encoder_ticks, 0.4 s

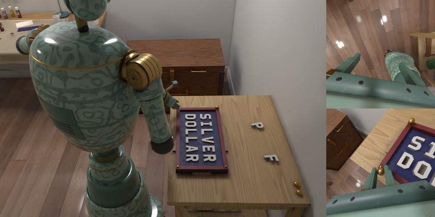R joints -3 15 -36 118 7 -97 -97, 380 -160 68, 59 -16 -79, -26 -97 0, 21. L joints 23 67 -46 108 87 -89 61, 349 383 73, 0 0 -100, 0 -100 0, 110. Torso joints 418. Base. Camera -613 -767 1055, 62 43 -65, 53 -84 -5
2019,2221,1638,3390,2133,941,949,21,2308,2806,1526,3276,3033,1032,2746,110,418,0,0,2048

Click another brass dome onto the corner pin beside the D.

2038,2223,1644,3369,2145,953,943,0,2308,2806,1526,3276,3034,1032,2746,110,418,0,0,2048
